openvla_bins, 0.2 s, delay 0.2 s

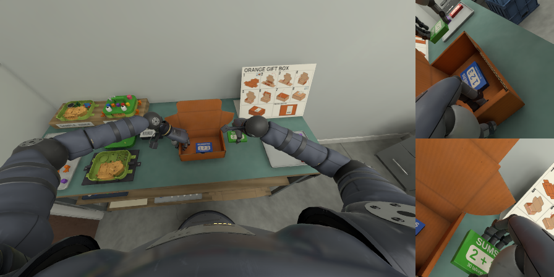R 139 -15 677, 0 57 82, -8 -82 56, 55, tips 16 12 125, 21 82 125, 4 82 125, -13 82 122, -28 77 109. L -136 48 725, -7 55 83, -100 -2 -7, 4, tips 16 -33 124, 24 -53 125, 5 -52 124, -10 -44 56, -22 -41 50. Base. Head -6 56. Camera 669, 0 -56 -83

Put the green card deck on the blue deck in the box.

92 129 126 128 128 127 108 128 128 128 128 128 128 128 128 128 128 128 128 128 128 128 128 128 128 128 128 128 0 128 128 128 128 128 128 128 128 128 128 128 128 128 128 128 128 128 128 128 128
